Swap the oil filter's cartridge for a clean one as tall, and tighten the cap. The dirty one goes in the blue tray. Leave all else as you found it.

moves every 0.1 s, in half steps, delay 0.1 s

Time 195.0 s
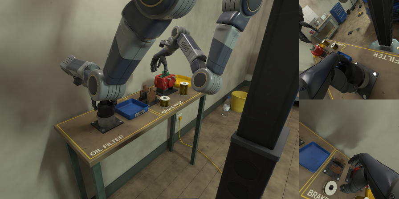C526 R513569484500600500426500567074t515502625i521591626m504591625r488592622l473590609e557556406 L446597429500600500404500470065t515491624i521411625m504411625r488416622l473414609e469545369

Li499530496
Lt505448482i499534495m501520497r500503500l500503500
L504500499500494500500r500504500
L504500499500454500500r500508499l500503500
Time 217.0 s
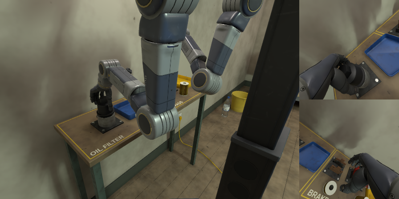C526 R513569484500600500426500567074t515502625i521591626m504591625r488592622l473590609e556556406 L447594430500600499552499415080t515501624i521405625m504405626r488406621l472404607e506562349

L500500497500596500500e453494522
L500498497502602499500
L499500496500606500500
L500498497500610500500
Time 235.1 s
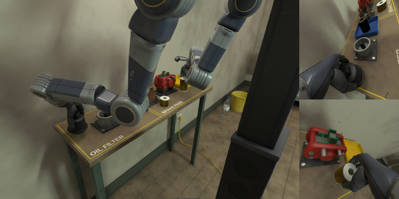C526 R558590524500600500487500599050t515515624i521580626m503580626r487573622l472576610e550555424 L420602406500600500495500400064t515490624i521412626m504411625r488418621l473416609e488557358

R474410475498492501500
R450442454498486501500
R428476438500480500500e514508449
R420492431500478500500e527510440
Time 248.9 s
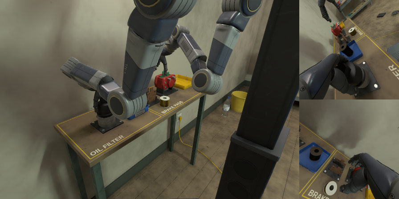C526 R513567483500600500426500567077t515501625i521593626m504593626r487592622l472594608e557556406 L446595429500600500457499410080t515501624i521406625m504405625r488406622l473408608e492558359

L503498503501396502500
L503498503501402502500
L504498502500408500500
L504498502500412500500
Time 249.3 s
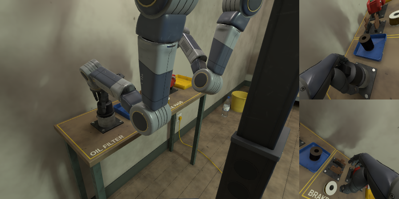C526 R513568483500600500426500567077t515501625i521593626m504593626r487592622l472594608e557556406 L447595430500600499533500406080t515501624i521406625m504405625r488406622l473408608e506561349

L503498503501414502500
L500500503501412502500
L500500503500410500500
L500498503500404500500e486496549
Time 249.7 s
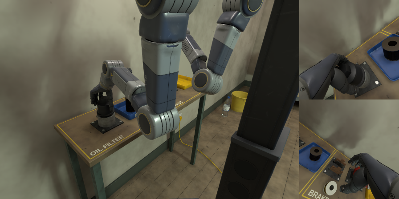C526 R513568483500600500426500567077t515501625i521593626m504593626r487592622l472594608e557556406 L447595430500600500585500447080t515501624i521406625m504405625r488406622l473408608e506561350

L498498501500396500500
L500498500500392500500
L499498498500390500500t500499500i500501500l499500500
L499498498500390500500t500495500i500505500m500505500r500504500l499506501
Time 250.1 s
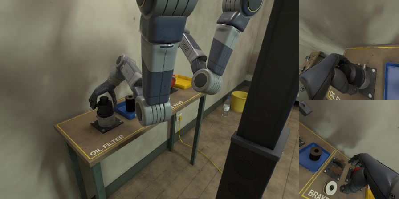C526 R513568483500600500426500567077t515501625i521593626m504593626r487592622l472594608e557556406 L446595431500600500597500523080t515501624i521406625m504405625r488406622l473408608e502558367

L499498498499392498500l499506501
L502496499499420498500t499495500i500505500m500505500r500504500l500504500
L502496499500464500500t499495500i500505500m500505500r499504500l500499499
Lt500495500i501500500m500501500r499504500l499497498
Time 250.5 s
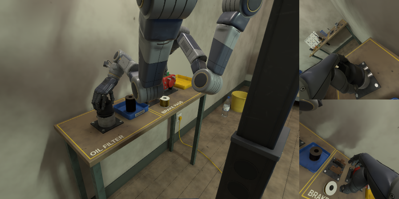C526 R513568484500600500426500567077t515501625i521593626m504593626r487592622l472594608e557556406 L446595431499600500562501579070t515495624i521410625m504410625r488410622l473417611e499550383

Lt500496500m501500500r500504500l499496498
Lt500493500i500504500m500502500r500505500l499497498
Lt500481499i499511500m500506499l499497498
L500500497t501469496i499518499m500510499l499497498
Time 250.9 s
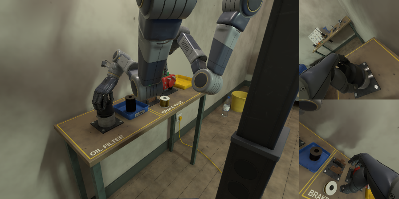C526 R513568483500600500426500567077t515501625i521593626m504593626r487592622l472594608e557556406 L446595431499600500561500579067t515493624i522411625m504410626r487415622l474418611e499550383

L499500496t501468495i499518499l499497498
L499500496t502467495i499520499m501511499r500502500l499498498
hold
hold
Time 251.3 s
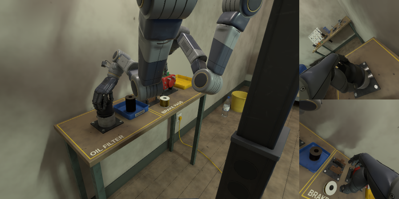C526 R513568484500600500426500567077t515501625i521593626m504593626r487592622l472594608e557556406 L446595431500600500561500579064t515492625i521412625m504412625r487417622l473417611e499550383

L500502497500546500500t502467494
L500502497500592500500
L502502496500608500500
L502502496500610500500
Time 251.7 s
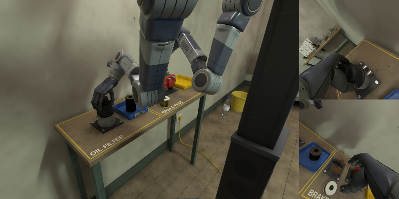C526 R513568484500600500426500567077t515501625i521593626m504593626r487592622l472594608e557556406 L446595431500600500589500545064t515492625i521413625m504412625r487418622l473416609e502557368

L502502496500610500500
L502502496498610501500
L500502494498604501500
L500502494500596500500
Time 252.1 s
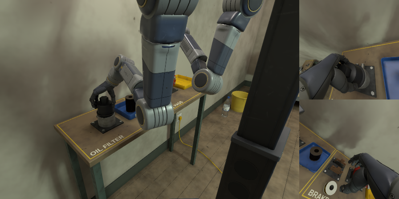C526 R513568483500600500426500567077t515501625i521593626m504593626r487592622l472594608e557556406 L447595431500600500597500474064t516492625i521413625m504412625r487418622l473416609e505561354

L500502494500590500500t499467494
L500502494500588500500
L500502494500590500500
L499502496500596500500e460496521
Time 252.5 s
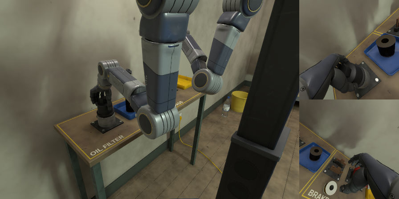C526 R513568483500600500426500567077t515501625i521593626m504593626r487592622l472594608e557556406 L447595430500600499550500413064t516491625i522412625m504412625r487418622l473416609e506561350

L499502496500602500500
L498502494499606498500
L496502495499610498500
L496502495500610500500t499468494r501505499
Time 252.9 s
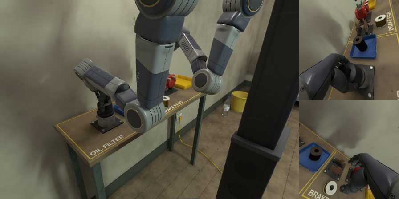C526 R513568483500600500426500567077t515501625i521593626m504593626r487592622l472594608e557556406 L447595430500600500474499403064t516491625i522412625m504412625r487418622l473416609e491558358

L497502497500610500500t499476497i499515499m501508499r500503500
L497502497499610498500t499492500i500505500m500503500r500501500
L497502497499594498500t500501500i500499500m500499500r500498500l500499500
L500502497498516501500t500502500i500498500m500498500r500497500l500497500
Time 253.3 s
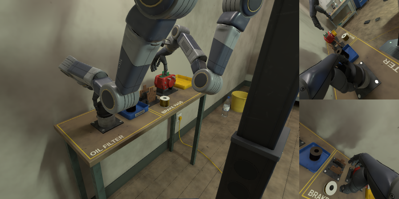C526 R513568483500600500426500567077t515501625i521593626m504593626r487592622l472594608e557556406 L446595429500600500412500453066t516492625i522411625m503411625r487418622l473416609e473548369

L503500497500434503500t500503500i500497500m500497500r500496500l500496500
L505500496501400502500t500504500i500497500m500496500r500495500l500496500
L505498496500392500500t500509500i499493500m500493500r500489500l500491498
L504498502500392500500t500507500m500496500
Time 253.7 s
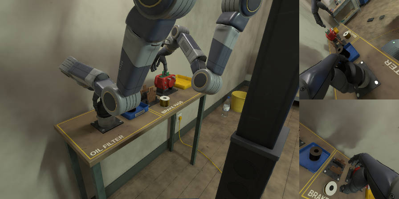C526 R513568483500600500426500567077t515501625i521593626m504593626r487592622l472594608e557556406 L446596429499600500442499418073t516496625i522407625m503407625r487413622l472411609e488557360

L504498505501392502500i499498500m501500500
L503498503501396502500t499500500i500503500
L503498503500400500500
L503500503500406500500m500501500
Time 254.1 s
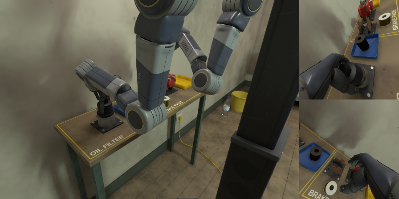C526 R513568483500600500426500567077t515501625i521593626m504593626r487592622l472594608e557556406 L446596429499600499511499401082t516502625i521404625m504405625r487405622l472404607e501561352

L504500502501412502500
L504500502501414502500
L501498502500412500500
L500500503500412500500
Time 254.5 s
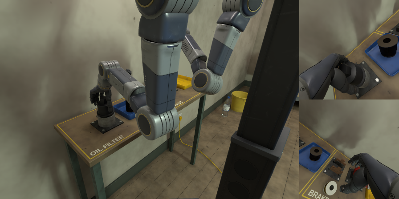C526 R513568483500600500426500567077t515501625i521593626m504593626r487592622l472594608e557556406 L447596430500600500578500437080t515501625i521406625m504406625r487405622l472404607e506562349

L498500501500406500500
L498498501500396500500
L498498501501392502500e476480589
L497498500500390500500t500499500i500503500m500502500r500502500
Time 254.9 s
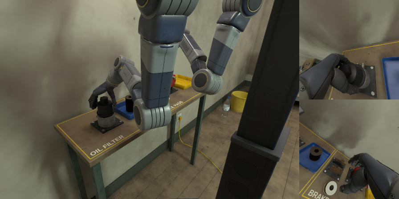C526 R513568483500600500426500567077t515501625i521593626m504593626r487592622l472594608e557556406 L446596430500600500600500496080t515501625i521406625m504406625r487405622l472404607e502560357

L499498498500390500500t500496500i500505500m500505500r500504500l500502501
L499498498500394500500i500505500r500504500
L502498499499430498500t500497500i500505500m500505500r500505500
L503498497499474498500t500497500i500505500m500505500r500505500l500504501
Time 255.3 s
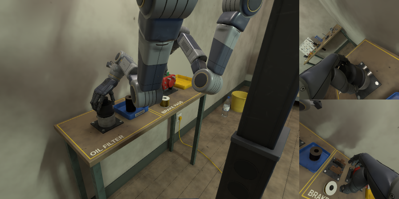C526 R513568484500600500426500567077t515501625i521593626m504593626r487592622l472594608e557556406 L445595431499600500565500576072t515497625i521411625m504410625r487409622l472406607e497551382

Lt500497500i500505500m500505500r500505500l500504502
Lt500497500i499500500m499500500r500505500l500504501
L502498499500502500500t500496500i499503500m500501500r500505500l500507501
L502500499500536500500t500483500i499509500m500504500
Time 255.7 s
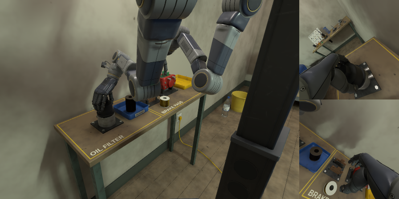C526 R513568483500600500426500567077t515501625i521593626m504593626r487592622l472594608e558556406 L446595430500600500561500579068t515496625i521413625m504412625r487415622l472411609e497551382

L503500500500582500500t501472497i500516499m500508499
L504500499500604500500t501468496i500518499m500509499
L505500496500610500500t501468495i500519498m500511498r500502500l500502500
L503500495500610500500i500520498m501512498r500503500
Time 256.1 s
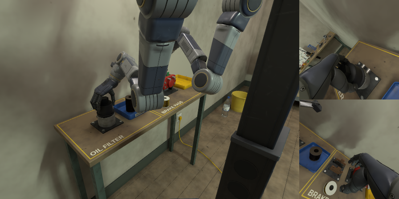C526 R513568484500600500426500567077t515501625i521593626m504593626r487592622l472594608e557556406 L446596431500600499592500539065t516493625i521413625m504413625r487417622l472416609e500557369

L503500495500608500500
L502500496500600500500t499469495
L502500496502592499500
L502500493502588499500
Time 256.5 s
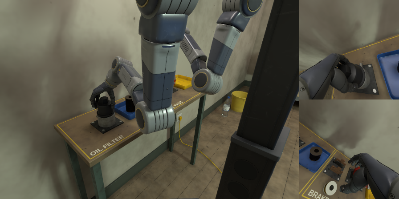C526 R513568483500600500426500567077t515501625i521593626m504593626r487592622l472594608e557556406 L447596431500600499588500452064t516493625i522414625m504413625r487420622l472418610e507561349

L500500494500586500500r501505499
L500500494500586500500
L500500494499592498500e465496517
L500500494499600498500
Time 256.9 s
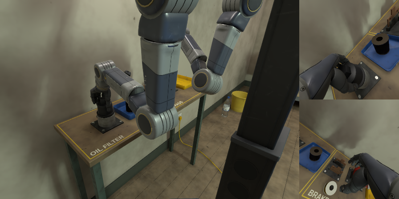C526 R513568483500600500426500567077t515501625i521593626m504593626r487592622l472594608e557556406 L447596430499600500539500408064t516493625i522413625m504413625r488421621l472418610e504561350

L499500493499604498500
L498500494499608498500e410478540
L498500494499610498500
L496500493499608498500t498471496i499518499m500510499r500502500
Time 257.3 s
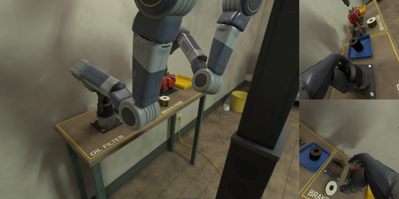C526 R513568483500600500426500567077t515501625i521593626m504593626r487592622l472594608e557556406 L447596430499600500460500408064t516493625i522414625m504413625r488421621l472418610e486557358

L496500495499608498500t499487500i499508500m500505500r500501500
L496500495497606500500t500501500i500499500m500499500r500499500
L496500495497542500500t500502500i500499500m500498500r500498500l500498500
L499500496499454498500t500503500i500498500m500497500r500497500l500497500
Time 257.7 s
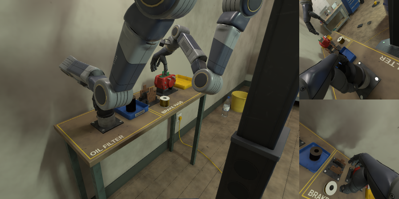C526 R513568483500600500426500567077t515501625i521593626m504593626r487592622l472594608e557556406 L446596430499600500408499461067t516494625i522412625m504411625r487420621l472418610e472548367

L502498496500404500500t500504500i500497500m500497500r500496500
L503496497500392500500t500507500i500494500m500494500r500488500l500489498
L504498499500390500500t499505500i499495500r500488500l500489497
L504500502500392500500i499497500m500497500
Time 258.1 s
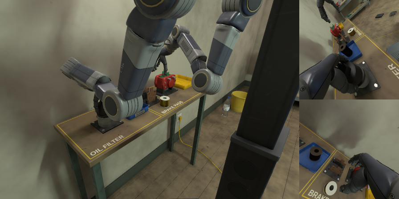C526 R513568483500600500426500567077t515501625i521593626m504593626r487592622l472594608e557556406 L446596429500600500446500416075t516498625i522408625m504408625r487414622l472413609e485556359

L503498503500394500500i499500500m500501500
L503498503500396500500m500501500
L503498503501402502500t500499500
L503498503501408502500
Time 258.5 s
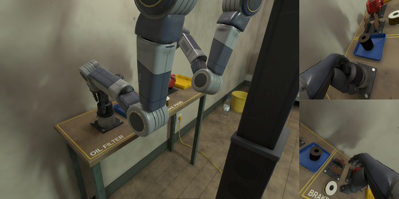C526 R513568483500600500426500567077t515501625i521593626m504593626r487592622l472594608e557556406 L446596430500600499525499403081t515501625i521405625m504405625r487405622l473408608e502561350

L503500503500412500500
L503500503500414500500
L501500502498414501500
L500498503498406501500
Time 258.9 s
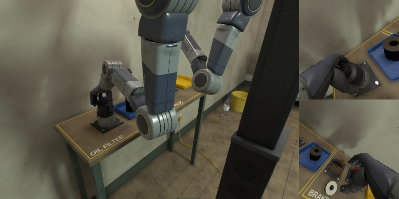C526 R513568483500600500426500567077t515501625i521593626m504593626r487592622l472594608e557556406 L447596430500600500585500448080t515500625i521405625m504406625r487405622l473408608e505561349

L498498501500398500500e473490567
L497498500501392502500
L500500500500390500500i500502500m500501500r500501500l499501500
L497498500500390500500t500496500i500506500m500505500r500505500l500506501
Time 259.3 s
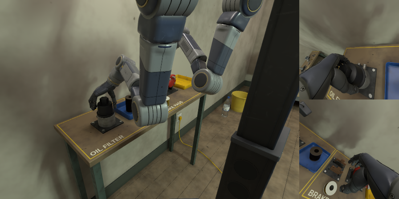C526 R513568483500600500426500567077t515501625i521593626m504593626r487592622l472594608e557556406 L446596431500600500597500524080t515500625i521405625m504406625r487405622l473408608e499558366

L499498498500392500500
L502498499500420500500i500506500m500505500r500505500
L502498499499466498500t500497500i500506500m500505500r500505500
Lt500497500i500506500m500505500r500505500
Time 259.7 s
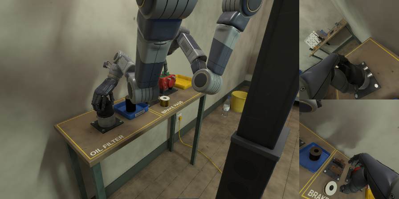C526 R513568484500600500426500567077t515501625i521593626m504593626r487592622l472594608e557556406 L446596431499600500561501579070t515497625i521412625m504411625r487411622l474417611e495551381

L502498496500500500500t500497500i500501500m500505500r500505500l499494498
Lt499500500i500501500m499500500r500505500l499492498
Lt500486500i500507500m500502500l499493498
L503498500500530500500t500474498i499514499m500505499l499496499
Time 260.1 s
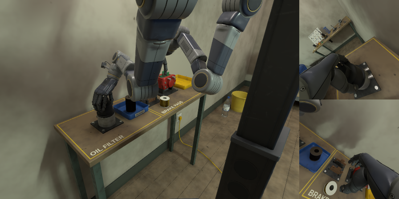C526 R513568483500600500426500567077t515501625i521593626m504593626r487592622l472594608e557556406 L445596430499600500561501579067t516496625i521413625m504413626r487416622l474415610e495551381

L503500500502574499500t501467496i499518499m500509499
L503500497502600499500l500501500
L505500496500608500500t501469495i500520498m501512498r500503500
L503500495500610500500i500521498
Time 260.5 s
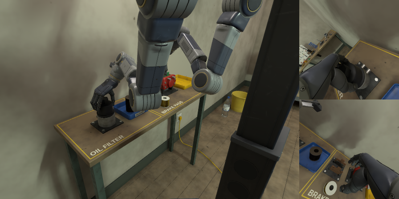C526 R513568484500600500426500567077t515501625i521593626m504593626r487592622l472594608e557556406 L446596431500600500590500543064t516492625i521414625m503413625r487418622l473411609e498557369

L503500495500608500500r500502500l500501500
L503500495500602500500r500504500l500502501
L503500495500594500500
L502500493500588500500
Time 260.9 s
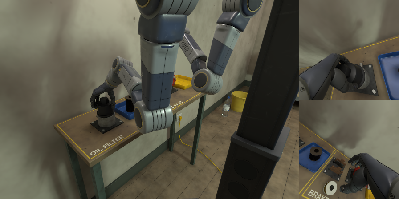C526 R513568483500600500426500567077t515501625i521593626m504593626r487592622l472594608e557556406 L447596431500600499589500455063t517492625i522414625m504413625r487420622l473413610e506561349

L500500494500586500500t499469495r501504499l500499500
L500500494502586499500
L500500494500592497500e466498513
L500500494499598498500
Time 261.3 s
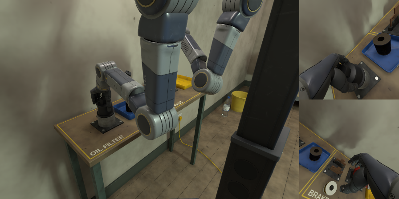C526 R513568483500600500426500567077t515501625i521593626m504593626r487592622l472594608e557556406 L447596430500600500542500409063t517492625i522414625m504413625r487420621l473413610e504561349

L499500493499604498500
L498500494499608498500e411478534
L498500494499608498500
L496500493499608498500
